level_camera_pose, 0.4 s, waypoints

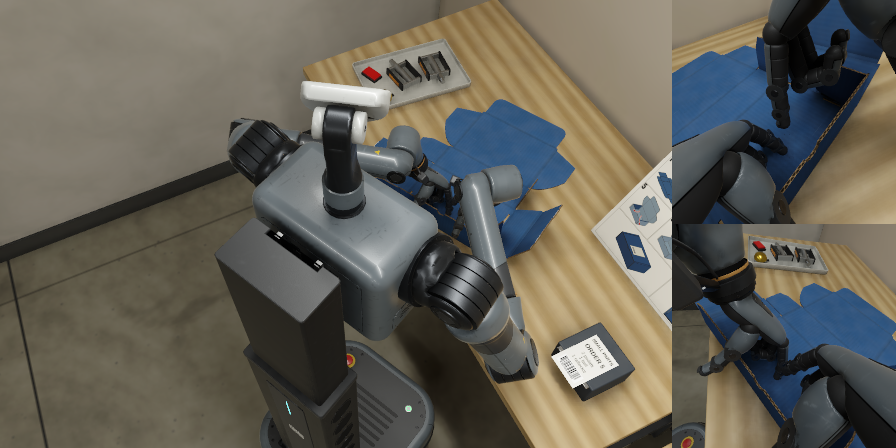R 230 1321 859, -35 90 -25, 20 33 92, 71, tips 17 -13 122, 29 106 123, 6 44 75, -13 40 67. L 171 1387 919, -14 90 -41, -86 -32 -39, 78, tips 15 22 117, 28 -100 125, 6 -44 75, -13 -40 66. Base. Camera 2219, -4 84 54, 100 5 0
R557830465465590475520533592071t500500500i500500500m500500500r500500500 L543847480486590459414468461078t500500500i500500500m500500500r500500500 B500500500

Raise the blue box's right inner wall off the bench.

R558844466464590475521534592071t500501500 L542851479483589457415465461061t499494502i499509502m500499499
